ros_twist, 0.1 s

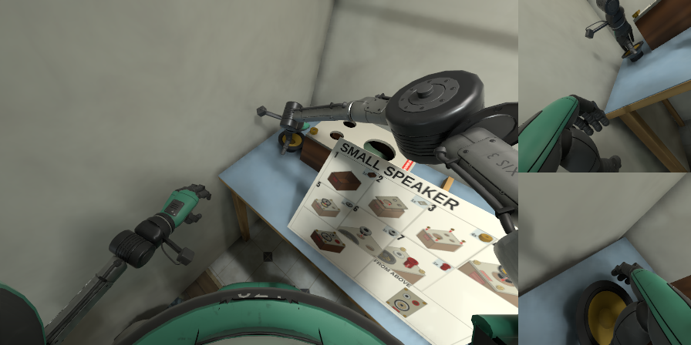R 657 -130 28, 0 0 -100, 90 -43 0, 96, tips 15 -36 106, 21 124 112, 4 125 113, -13 125 109, -29 121 88. L 369 166 37, 39 -15 -91, -84 35 -41, 46, tips 15 -17 124, 21 -77 125, 4 -77 125, -13 -77 121, -27 -79 109. Base. Head 0 50. Camera 107 -10 571, 59 1 -81, 0 -100 -1

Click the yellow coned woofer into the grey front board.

right_twist: {linear: {x: -0.014, y: 0.001, z: -0.016}, angular: {x: 0.00, y: 0.00, z: 0.00}}
right_gripper: {position: 0.096}
right_thumb: {thumb_x: 0.000, thumb_y: 0.000, thumb_z: 0.000}
right_index: {index_x: 0.000, index_y: 0.000, index_z: 0.000}
right_middle: {middle_x: 0.000, middle_y: 0.000, middle_z: 0.000}
right_ring: {ring_x: 0.000, ring_y: 0.000, ring_z: 0.000}
right_little: {little_x: 0.000, little_y: 0.000, little_z: 0.000}
left_twist: {linear: {x: 0.000, y: 0.000, z: 0.000}, angular: {x: 0.00, y: 0.00, z: 0.00}}
left_gripper: {position: 0.046}
left_thumb: {thumb_x: 0.000, thumb_y: 0.000, thumb_z: 0.000}
left_index: {index_x: 0.000, index_y: 0.000, index_z: 0.000}
left_middle: {middle_x: 0.000, middle_y: 0.000, middle_z: 0.000}
left_ring: {ring_x: 0.000, ring_y: 0.000, ring_z: 0.000}
left_little: {little_x: 0.000, little_y: 0.000, little_z: 0.000}
cmd_vel: {linear: {x: 0.000, y: 0.000}, angular: {z: 0.00}}
head: {pan: 0.00, tilt: 0.00}
